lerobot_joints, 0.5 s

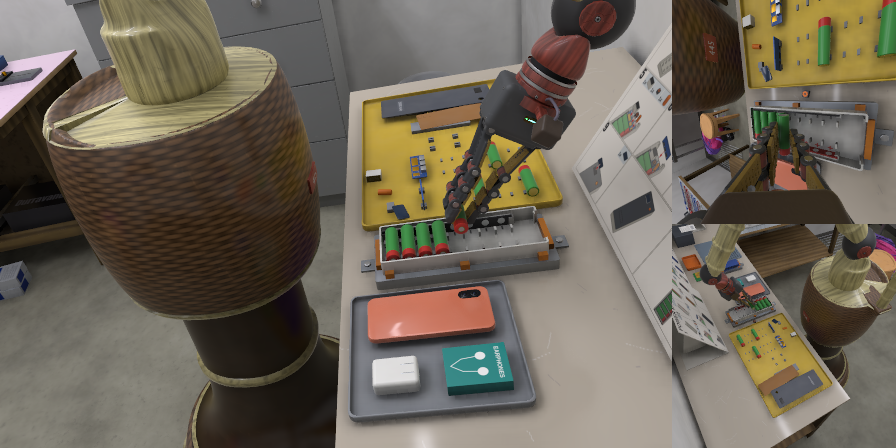R joints 15 35 29 88 -12 59 -101, 441 -163 842, -54 -3 -84, 84 7 -54, 17. Torso joints 257. Camera 435 -823 1314, -20 79 -58, 98 11 -19
{"j1.pos": 15.5, "j2.pos": 35.5, "j3.pos": 29.2, "j4.pos": 88.2, "j5.pos": -11.6, "j6.pos": 58.6, "j7.pos": -101.0, "grip.pos": 13, "t1.pos": 256.6}

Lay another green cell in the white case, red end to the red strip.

{"j1.pos": 15.9, "j2.pos": 36.7, "j3.pos": 29.6, "j4.pos": 87.6, "j5.pos": -13.0, "j6.pos": 57.8, "j7.pos": -100.4, "grip.pos": 8, "t1.pos": 256.6}
